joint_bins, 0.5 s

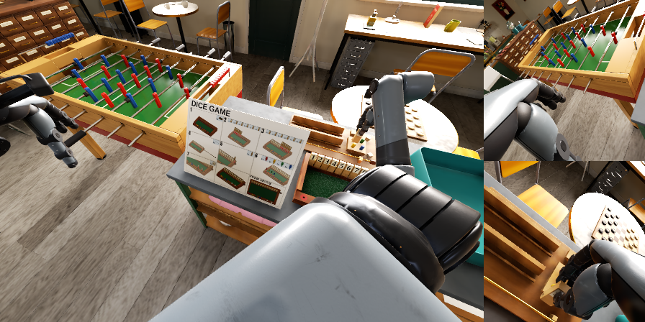R joints -13 41 51 96 33 -97 17, 260 -715 139, -15 24 -96, 51 -81 -29, 9, tips 17 35 123, 25 60 124, 6 60 124, -13 42 57. L joints 60 65 -39 134 61 -98 72, 516 123 354, 0 0 -100, -100 0 0, 96, tips 17 13 122, 29 -106 123, 6 -107 125, -18 -107 121. Torso joints 718. Base. Head -34 54. Camera 110 -41 624, 49 -33 -81, -56 -83 0

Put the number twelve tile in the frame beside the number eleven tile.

89 97 174 162 145 120 95 0 128 128 128 128 128 128 128 128 128 128 128 128 128 128 128 128 128 128 128 255 128 128 128 128 128 128 128 128 128 128 128 128 128 128 128 128 128 128
